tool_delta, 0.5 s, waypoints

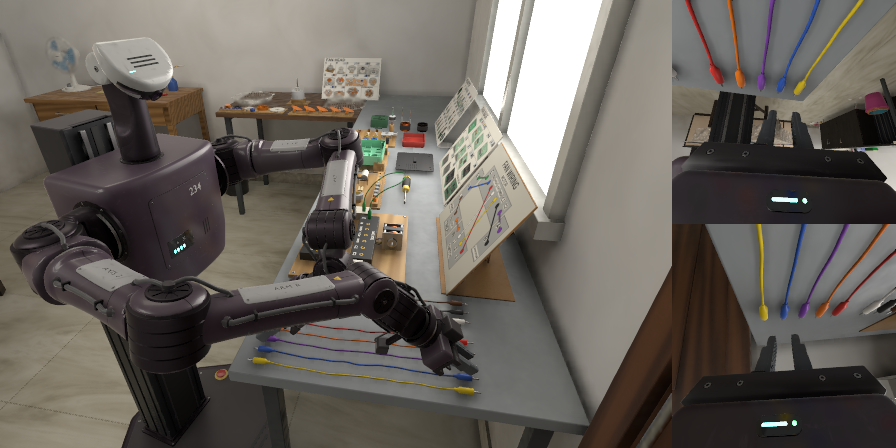R 240 598 504, 72 69 4, 1 -6 100, 21. L -155 590 582, -70 72 -3, 0 -5 -100, 21. Base. Camera 657, -1 50 86, 100 1 0

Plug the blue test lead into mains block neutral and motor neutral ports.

R532505530504502493500 L537493539502498494500 B500500500
